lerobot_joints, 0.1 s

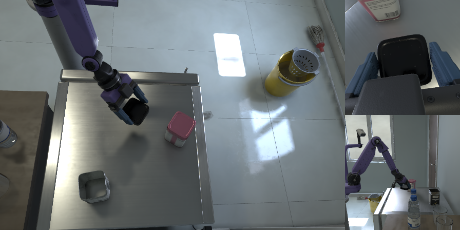R joints -16 -18 31 125 -51 -21 30, 459 325 957, 34 55 -76, 85 -52 0, 81. Camera 813 323 1726, -40 14 -91, 5 99 14
{"j1.pos": -15.7, "j2.pos": -17.7, "j3.pos": 31.1, "j4.pos": 124.6, "j5.pos": -51.4, "j6.pos": -20.6, "j7.pos": 30.0, "grip.pos": 86}

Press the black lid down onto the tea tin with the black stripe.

{"j1.pos": -15.4, "j2.pos": -15.2, "j3.pos": 28.1, "j4.pos": 125.0, "j5.pos": -45.4, "j6.pos": -16.8, "j7.pos": 30.1, "grip.pos": 75}
